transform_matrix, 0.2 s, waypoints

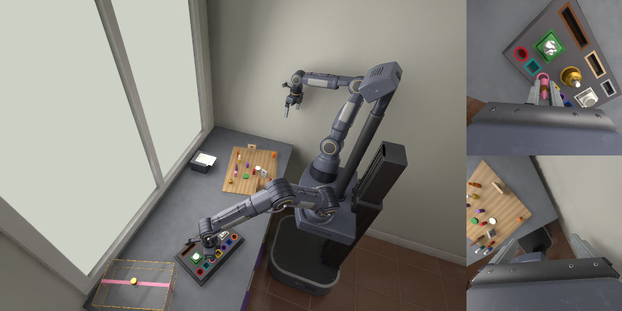R 331 -363 308, 0 0 -100, -41 -91 0, 110. L 474 542 77, 0 0 -100, 42 -91 0, 17. Base. Camera 211 963 1169, 26 -67 -70, -93 -36 0
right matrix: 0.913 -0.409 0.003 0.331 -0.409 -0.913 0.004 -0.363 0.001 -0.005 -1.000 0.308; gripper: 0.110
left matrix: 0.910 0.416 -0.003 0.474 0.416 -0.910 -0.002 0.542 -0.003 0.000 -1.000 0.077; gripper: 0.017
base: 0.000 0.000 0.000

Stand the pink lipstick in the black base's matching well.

right matrix: 0.913 -0.409 0.002 0.331 -0.409 -0.913 0.005 -0.363 0.000 -0.005 -1.000 0.308
left matrix: 0.910 0.416 0.000 0.475 0.416 -0.910 0.003 0.545 0.001 -0.003 -1.000 0.070; gripper: 0.000
